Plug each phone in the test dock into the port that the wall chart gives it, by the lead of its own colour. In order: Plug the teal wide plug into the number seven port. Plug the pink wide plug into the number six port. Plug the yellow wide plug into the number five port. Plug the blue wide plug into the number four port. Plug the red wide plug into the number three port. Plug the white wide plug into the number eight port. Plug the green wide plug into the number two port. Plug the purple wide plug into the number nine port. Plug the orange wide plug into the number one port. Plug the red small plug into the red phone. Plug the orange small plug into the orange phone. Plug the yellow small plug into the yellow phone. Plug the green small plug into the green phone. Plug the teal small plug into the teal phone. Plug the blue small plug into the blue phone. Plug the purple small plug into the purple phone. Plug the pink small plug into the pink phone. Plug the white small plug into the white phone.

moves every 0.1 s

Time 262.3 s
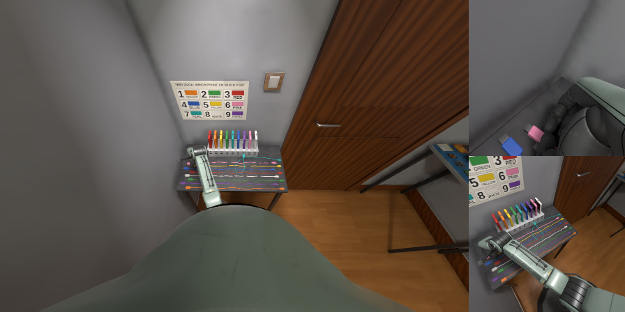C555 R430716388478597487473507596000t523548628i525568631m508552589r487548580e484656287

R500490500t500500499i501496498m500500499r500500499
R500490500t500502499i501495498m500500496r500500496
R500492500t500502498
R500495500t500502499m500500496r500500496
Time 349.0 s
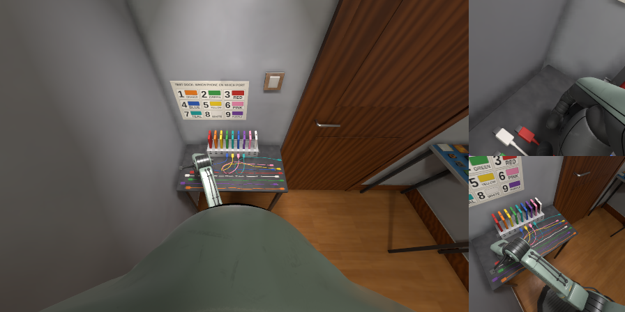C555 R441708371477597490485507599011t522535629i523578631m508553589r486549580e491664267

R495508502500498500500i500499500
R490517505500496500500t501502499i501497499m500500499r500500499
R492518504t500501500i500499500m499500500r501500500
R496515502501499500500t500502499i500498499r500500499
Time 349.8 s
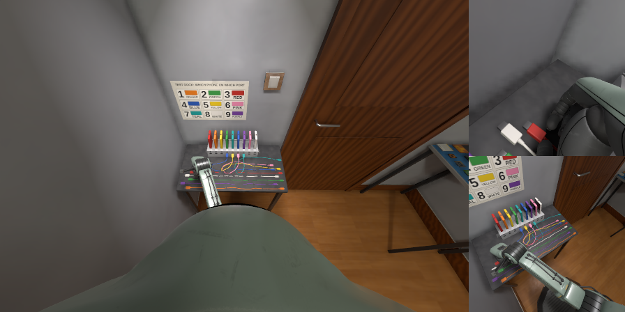C555 R438718373477597490481506598008t522536629i524575629m508552590r487549580e490663269

R500503499499500500500
Rt500501500i500500501
Rt500505500i500496501
hold
Ri500496501
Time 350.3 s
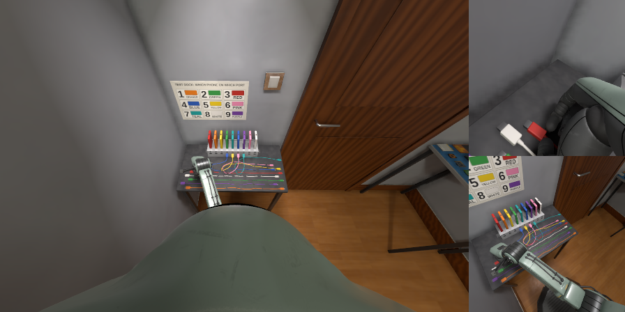C555 R438718373477597490481506598003t522540628i524572630m508553590r487549580e490663269

Rt500502500i500496501
Rt500502500i500496501
Rt500498500i500501500
Rt500500499i500499499m500500498r500500498
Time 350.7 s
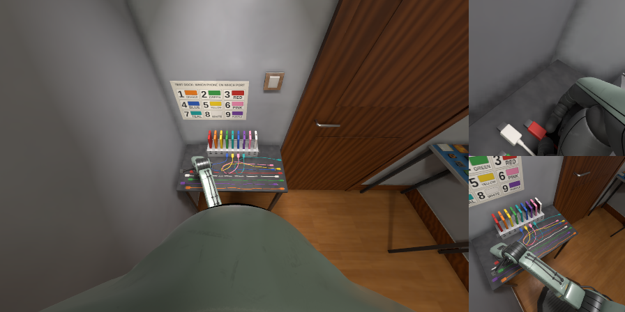C555 R438718373477597489481506598002t522540629i524570630m508553590r487549580e490663269

R500502498t500502498i500498499m500499496r500500496
R500498499t500503499i500497500
R500494499m500500496r500500496
R500491500m500500496r500500497
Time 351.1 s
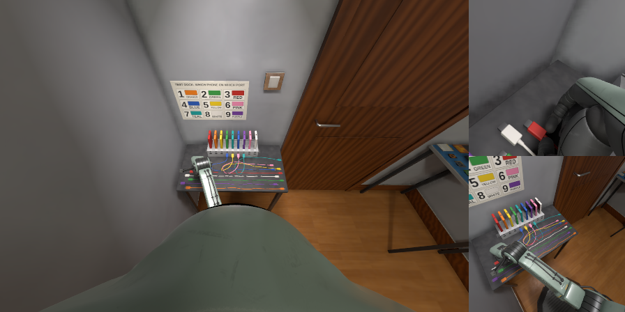C555 R438716373477597489481507598001t522541628i524569630m508552585r487549575e490663269

R500491500m500500496r500500497
R500491500m500501497r500501498
R500491501
R500495500
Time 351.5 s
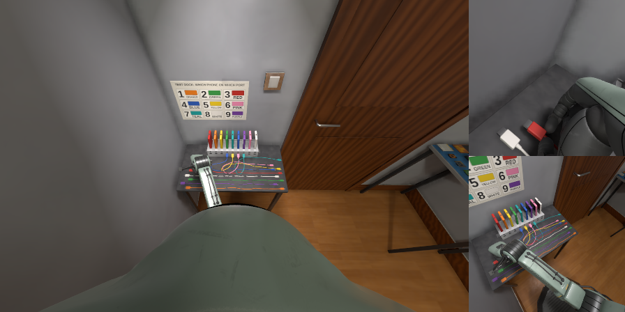C555 R438713373477597489481507598001t522541629i524569630m508553581r487550573e490663269

hold
R500500500
hold
R501497500m500500501
R507486500
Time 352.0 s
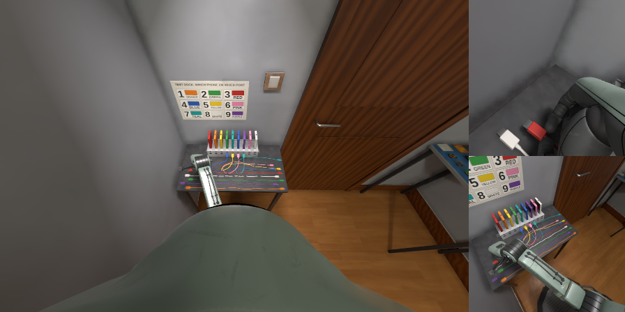C555 R439711372477597489481507598001t522541629i524569630m508553581r487550572e490663269

R513472500t501504499i501497499m500500499r500501499
R519463500500503500500m500500498r500501498
R523461501500507500500t501505498i501495498m500500497r500501497
R522470501500512500500m500500497r500501497
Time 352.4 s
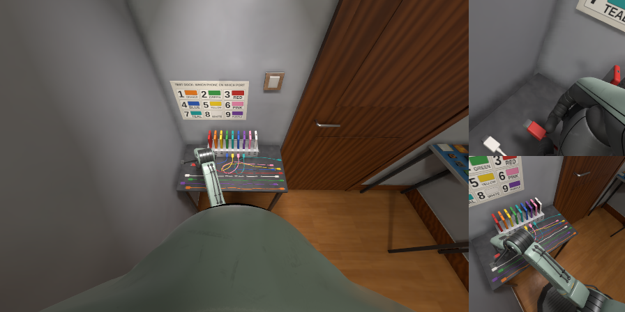C555 R447695373476597492488506599001t522541629i525569631m508553579r487551570e492663269

R520481502499516500500t501506497i501494497m500501497
R517490502499517500500t501507497i501493497r500501498
R514494502500518499500t501508496i501493496m500501498
R512497502500518499500
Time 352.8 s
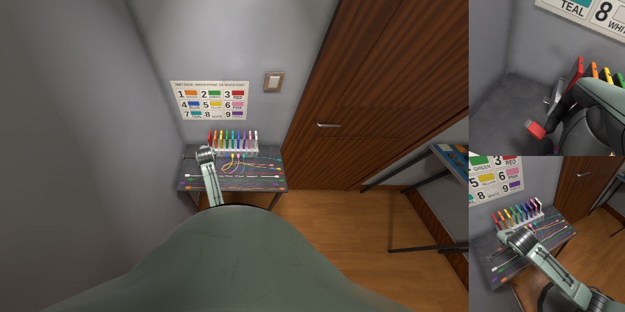C555 R454691374475597498515506599002t522541629i524569631m508554576r486552568e492664267

R512499502500518500500
R512501503500518500500
R511501503500518499500
R511501502500518499500
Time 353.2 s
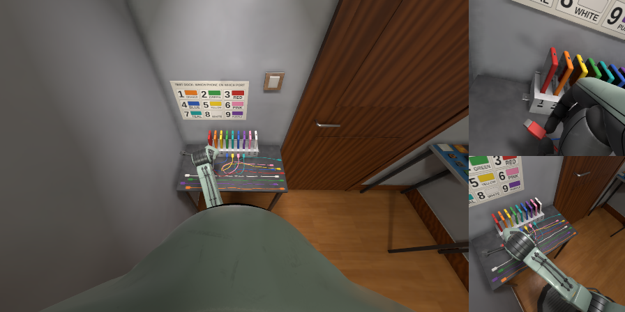C555 R459691375475597505542506591002t522541629i524569630m508554576r486552568e491664266

R511501502500518500500
R511501502500518500500
R511501502500518499500
R511501503500518499500
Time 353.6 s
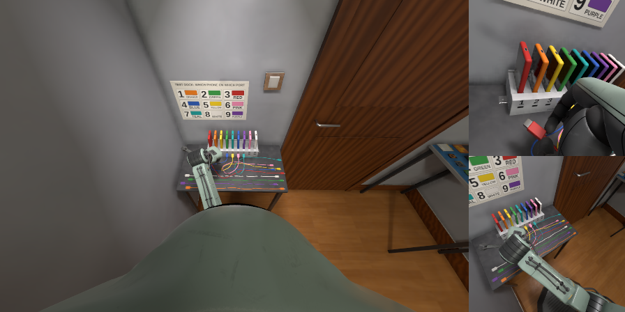C555 R465692376477597512565506575002t522541629i524569630m508554576r486552568e490664267

R510502503500517500500
R510503503500517500500
R511504503500518499500
R512506504500518499500
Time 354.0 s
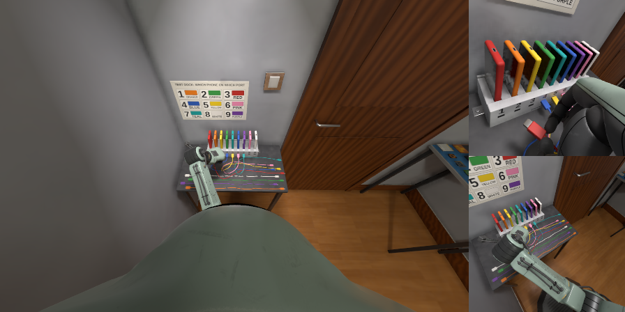C555 R470693378482597518583506555002t522541629i524569630m508554576r486552568e488663271

R512509505500518500500
R513514506500518500500
R514519508500517500500t500507497
R515526509500515499500t501508496
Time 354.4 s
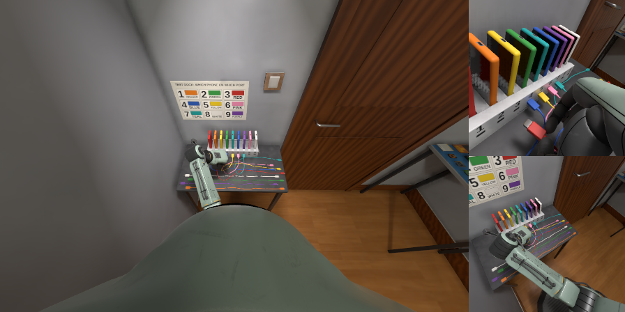C555 R476701381487597523595506531002t522541629i524569630m508554576r486552568e487661276

R513529511500513499500
R510523512500510500500
R506513512501506500500
R503507513
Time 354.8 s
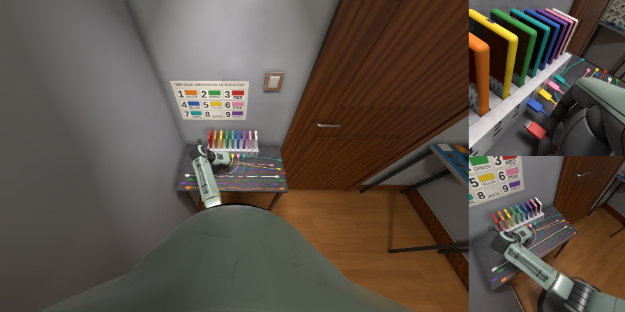C555 R480710387490596524598505518002t522541629i524569630m508554576r486552568e485659281

R501502513i501494497
R500500508500500500500t501505498i501496499
Rt501506497i501495498
Rt501507497i501494498
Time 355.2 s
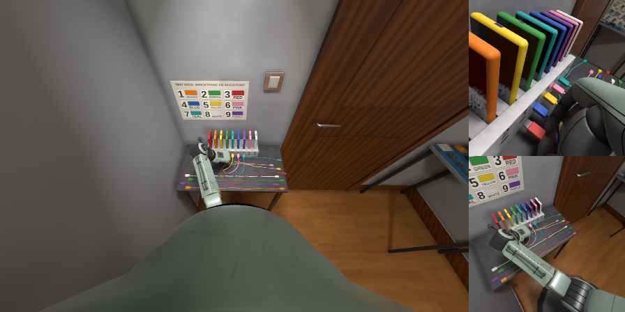C555 R480710390490596525598505518002t522541629i524569631m508554576r486552568e485657285

Rt501508497i501493497
R500501501t501505498i501496498
R500500503499500500500m500499501r500499501
R500499506498500500500m500499502
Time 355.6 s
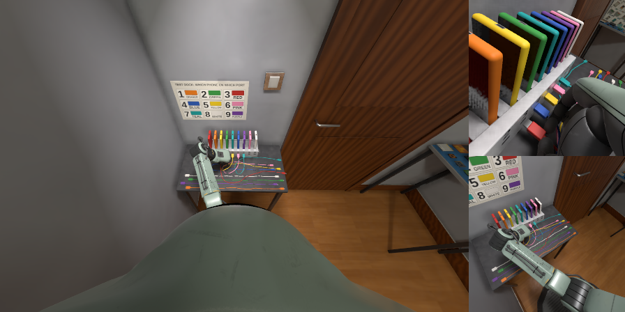C555 R480709391490597524598505518001t522541630i525569631m508554576r487551568e484657286

R500500507t500506497i501495498m500500501
R500501505t500505497i500496498m500500501
R500499504t501506497i501495498
Rt501507497
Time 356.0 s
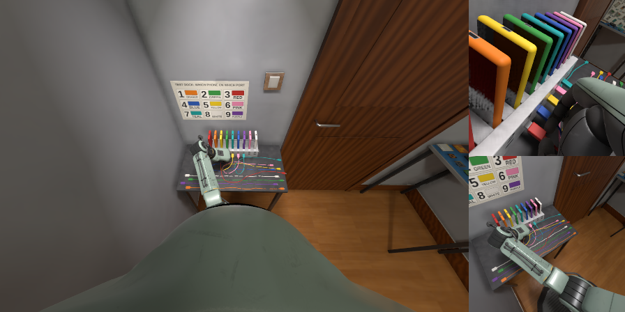C555 R480709392491597523598505518001t521541629i524569631m508554577r487551568e484656288

Ri501494497m500500499r500501499
Rt502508496i501493496
Rt502511495i502491495
R500501504t503517492i503486492r500499501
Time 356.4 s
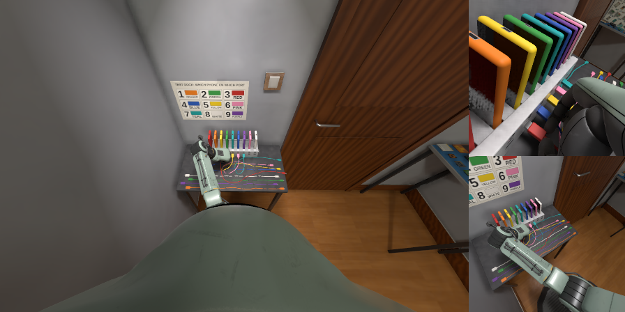C555 R480710392491597523598505518001t521541629i524568631m508554577r486552568e484656288

R499500507t504520489i504483490
R498500509r499500500
R498500511i504482489r500501499
R498500512
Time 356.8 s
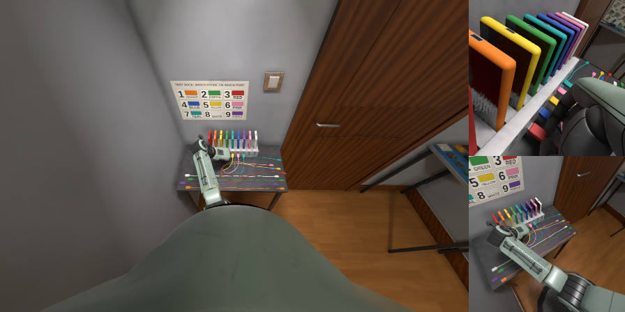C555 R480710394491597523598505517001t519541630i524569631m508554577r486552568e483655290

R498499512
R498500509500499501500
R498500508
hold
hold
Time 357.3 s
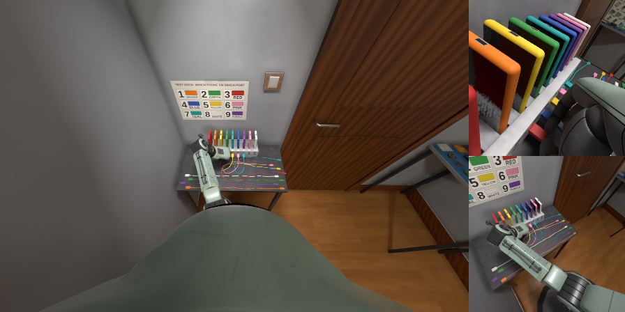C555 R480709395490597523598506518001t519541630i524569631m508554577r487552568e483655292

R499500505t503511495i502490495
R500500501t501500500i500499500
R500499497t500499500i500501500
R500496493
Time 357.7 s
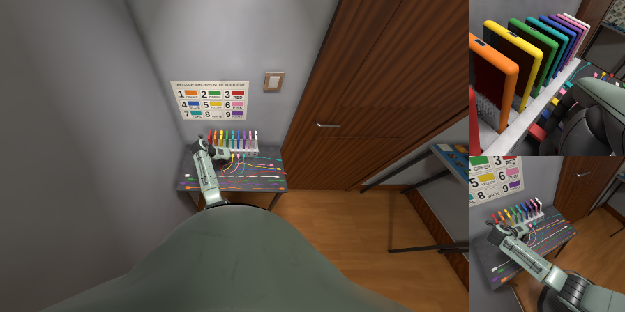C555 R480709393490597523598506518001t520541630i524569631m508554577r487552568e484655289

R500488491t500498500i500502500
R499480490500499500500t500498500i499503500m500500502r500499502
R492478487500495499500t501498499i499504499m500499507r500498506
R485480484499492498500t502501499i500501499m500498509r500497508
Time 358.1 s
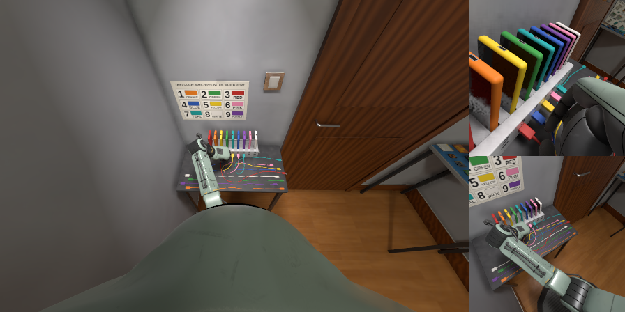C555 R479702389490597523597505522005t520539630i524572631m508553579r487551570e484657285

R481486483499488498500t502498499i500503499m500499509r500498508
R480492484499484499500t501497500i499504500m500500506r500499506
R482498486499482500500m500500503
R485499490499482500500t501498500m500501502r500500502
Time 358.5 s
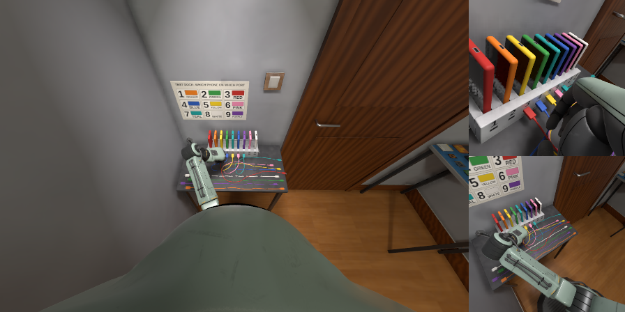C555 R470697382487597519590504543009t522536629i523576630m508552588r487549579e485660277

R487500492500482501500i500501500
R488501492500483501500
R488501492500483501500
R487501493500482501500
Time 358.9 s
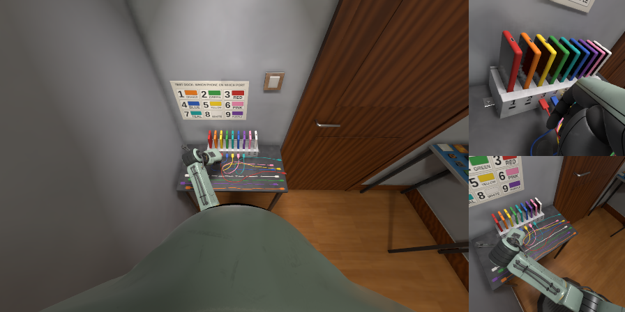C555 R464698378482597514576504565010t523536629i523577631m508553589r487549579e488663270

R488501493500482501500
R488501493500483501500
R488501492500483501500
R488501492500483501500
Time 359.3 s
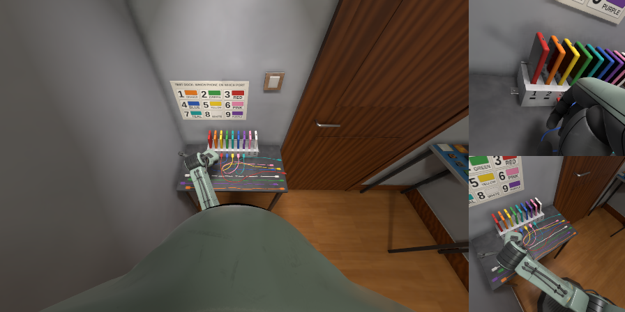C555 R458698375478597508555505583010t523536629i523577631m508553589r487549579e490664265

R488501493500483501500
R488501493500483501500
R488501493499483500500
R487501493499482500500
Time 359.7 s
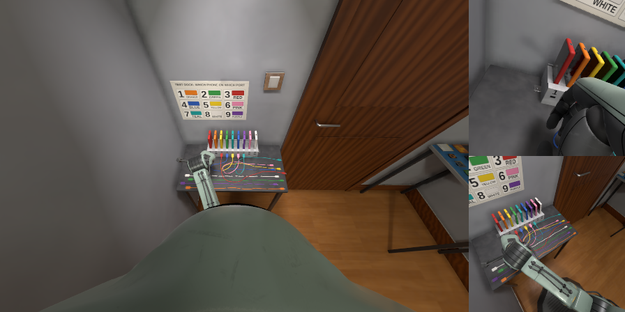C555 R453699371477597502531506595010t523536629i523577631m508553589r487549579e491665263

R487501493500482501500
R487501492500483501500
R486502492500483501500
R485504493500483501500
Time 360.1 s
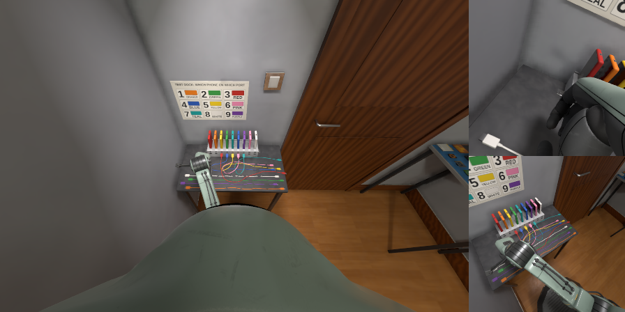C555 R447699368477597495504506600010t523536629i523577631m508553589r487549579e492665262

R482508494499484501500
R479513495499486501500
R479518497500492501500
R482519499
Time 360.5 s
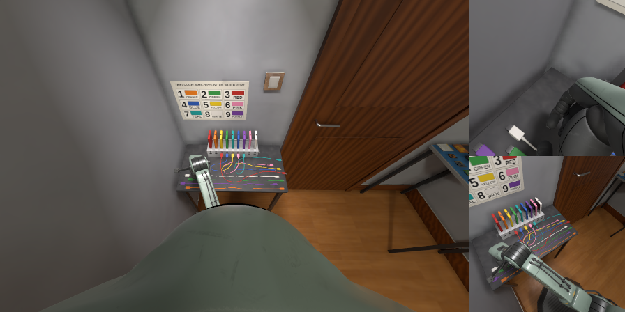C555 R438705365478597490484507599010t523536629i523577631m508553589r487549579e491665263

R489512499
hold
R500500500
hold
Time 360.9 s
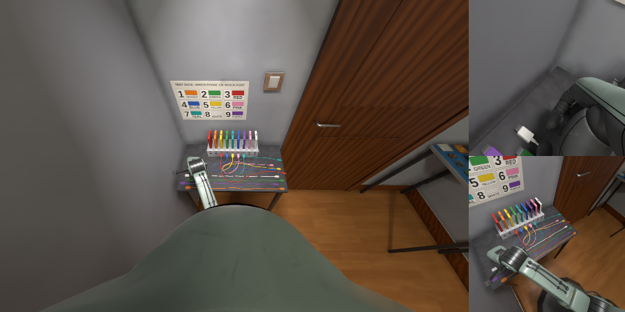C555 R435708365477597490484506599010t523536629i523577631m508553589r487549579e491665264

R499501501t500501500i500499500
R494508502500499500500t500502499i500498499m500500499
R490515504t500501500i500499500m499500500
R492517504500499500500
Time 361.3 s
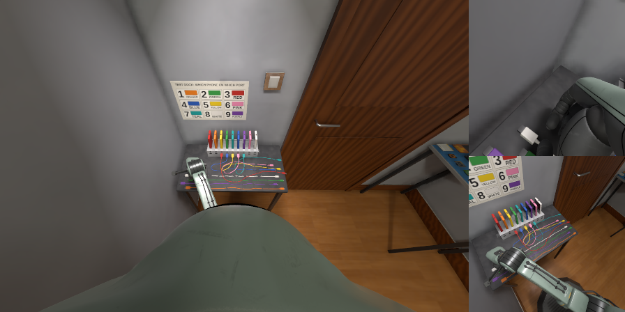C555 R433711366477597490483507598008t523537628i524576630m508553589r487549579e490664265

R496515502m500500501
R498514500
R500512500
R501507500
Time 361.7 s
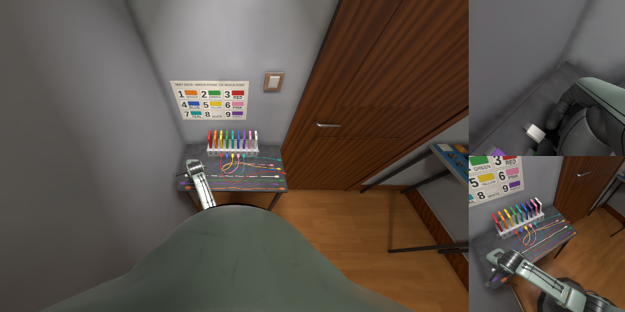C555 R431717367477597490483506598008t523538628i523577631m508553590r487549579e489664266

Rt499499501
R500505499t499501501i501497500
Rt499503501i501495500
hold
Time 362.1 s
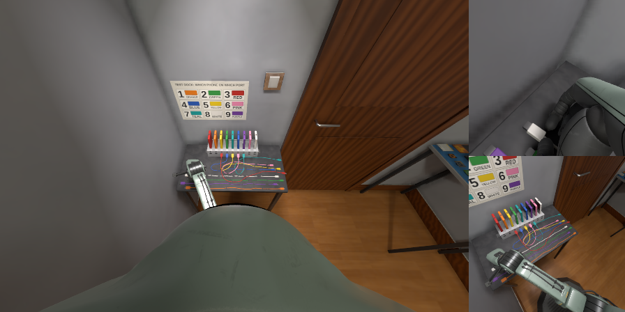C555 R431717367477597489483507598005t523539627i524574631m508553590r487549579e489664266

Ri500495500
Ri500495500
Rt499501501i500495500
Rt499498501i500499499m500500499
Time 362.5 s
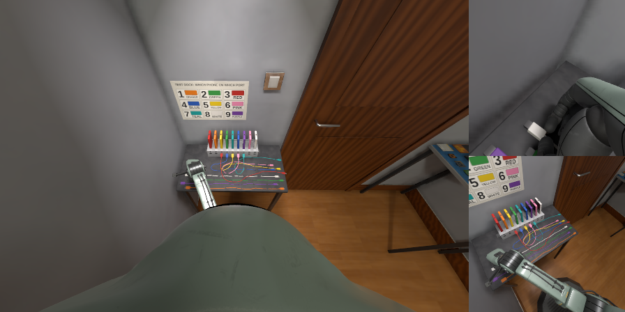C555 R431717367477597490483507598001t523541628i524570631m508553590r487549579e489664266

Rt500501500i501498498m500500496r500500497
R500503499t500501499
R500499499t500503500i501496499m500500496r500500496
R500495499m500500496r500500497
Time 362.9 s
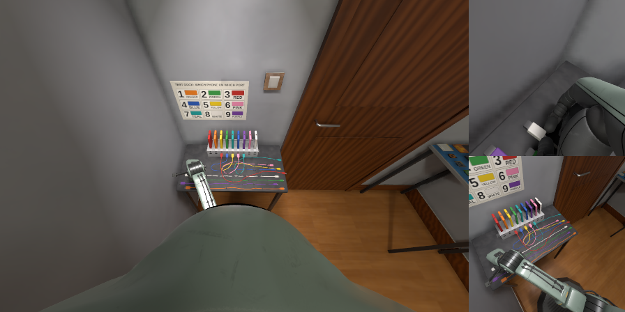C555 R431717367477597489483507598002t523540628i525569630m508553586r487549576e489664266

R501492500i500497499m500500496r500500497
R501490500t500502499i500498499m500500496r500500497
R500490500m500500498r500501498
R500493500
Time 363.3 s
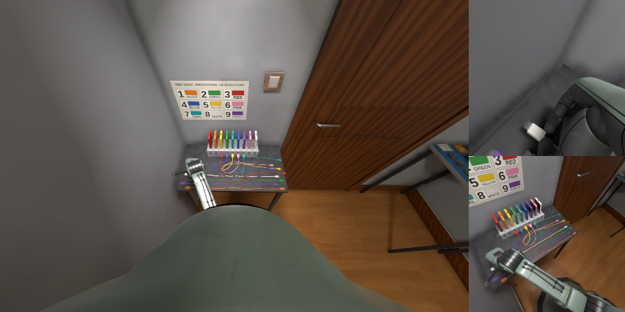C555 R432713367477597490483506598002t523540629i525569631m508553581r487549572e489664266

Rm500500501
R500499500
hold
hold
R500504504
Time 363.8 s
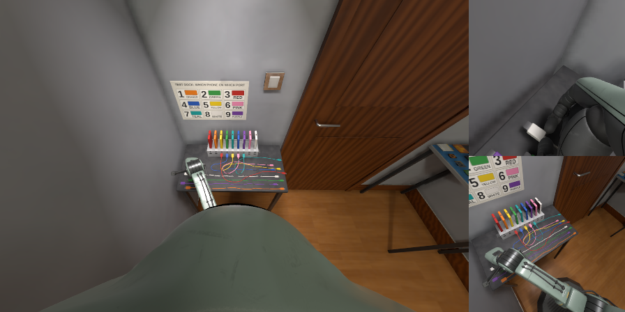C555 R432712367477597490483506598002t523540629i525569631m508553582r487550572e489664266

R500507508
R499508510
R499508509
R500508505
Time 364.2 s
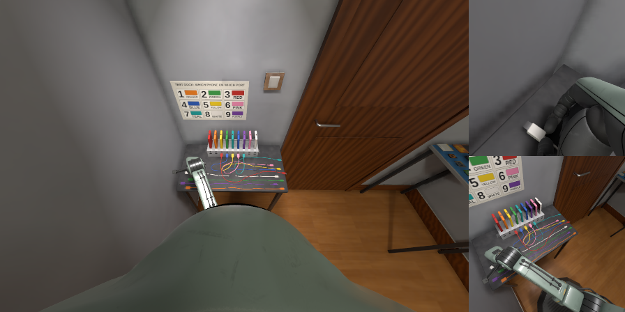C555 R431716371477597489483507598002t523540629i525569631m508553582r487550572e488663269

R500507502i500499500r500500501
R500504500t500501500r500500501
R500502500t500499500i500501500r500500499
Rr500500499
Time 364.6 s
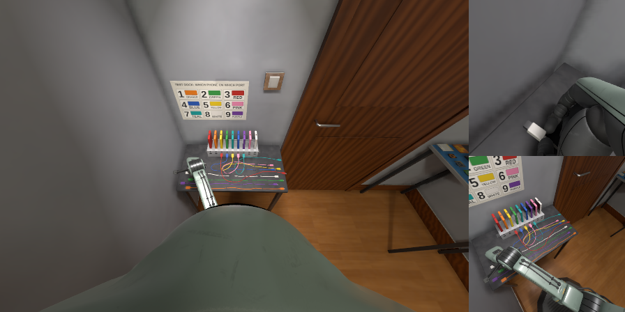C555 R431718371477597490483506598002t523540629i524569631m508553582r487550573e488663269

Rt500498500i500502500
hold
Rt500497500i499505501
Rt500496500i499507501
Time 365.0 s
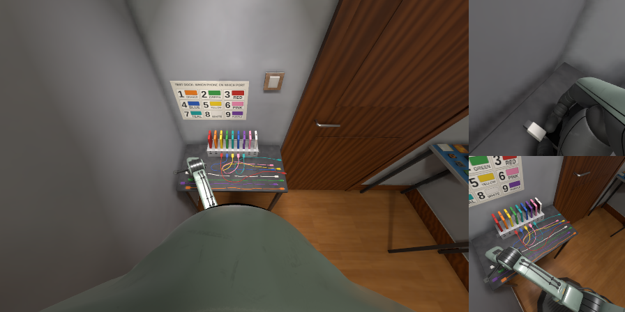C555 R431718371477597490483506598005t522538629i525570630m508553582r487550572e488663269

Rt500498500i499507501
hold
R500501500500499500500i499504501
R500502501501497500500
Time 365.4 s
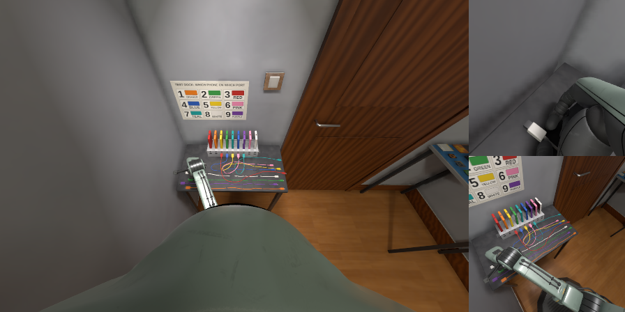C555 R431718371477597490482506598009t522536629i524575630m508553582r487550572e488663269

R501503503503496501500
hold
Ri500501501
hold
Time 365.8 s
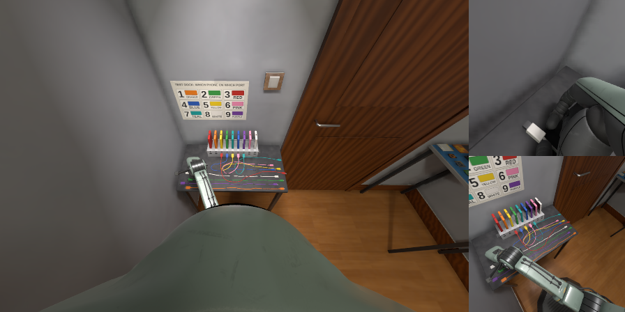C555 R431718372477597492479503598010t523536629i523577630m508553582r487550572e489663269

Rt499504500i500497500m500500508r500499508
Rt499505500i500495500
hold
Ri500495500
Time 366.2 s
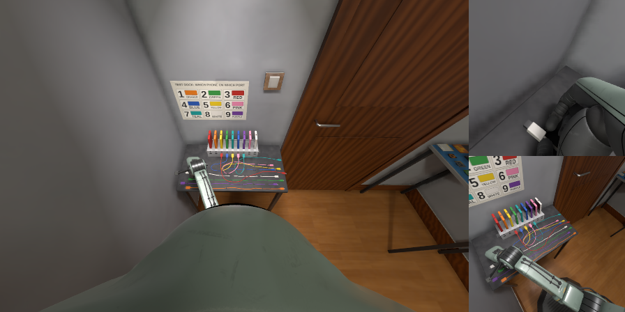C555 R431718372477597491479504598004t523539629i524572631m508553589r487549579e489663269

Ri501495500
Rt500501500i501495500
Rt500498500i500499500
Rt500501499i500499499m500500499r500500499
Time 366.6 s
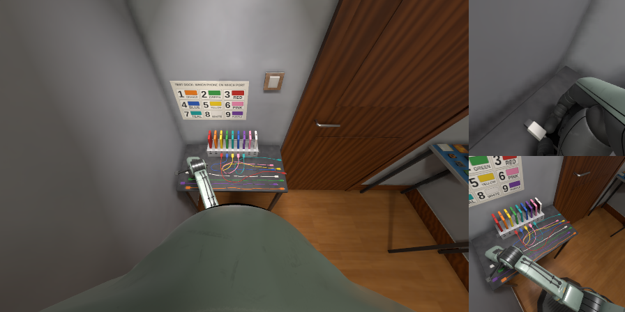C555 R432718372477597492479503598002t523540629i525569631m508553590r487549580e489663269

Rt500503498i500498498m500499496r500500496
R500502499
R500500499t500504499i500497499m500500496r500500496
R500496500m500500496r500500497
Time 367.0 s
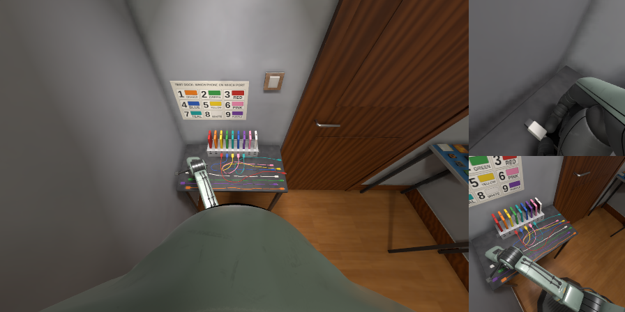C555 R432718372477597492479503598001t522540628i524569630m508552586r487549576e489663269

R500492500t500503499m500500496r500500497
R500490500t500502499i500498499m500500496r500501497
R500491500
R500491500m500501500
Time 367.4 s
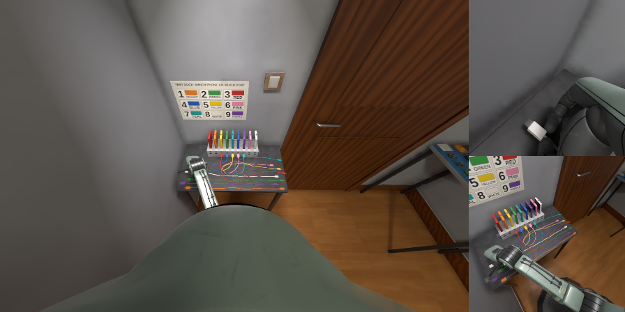C555 R432714372477597492479503598001t522540628i524569630m508552581r487550572e489663269

R500493500m500500501r500500501
hold
R500499500
hold
hold
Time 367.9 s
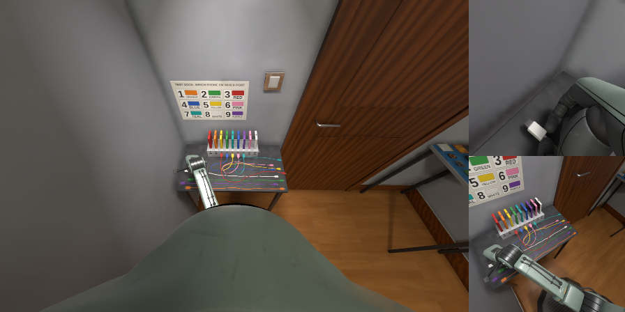C555 R432712372477597492479503598001t522540628i524569630m508552582r487550573e489663269

R507486500
R514471500t501503499
R521461500500501500500i501497499m500500499r500500499
R527460500500504500500t501504498i501496499m500501497r500501497
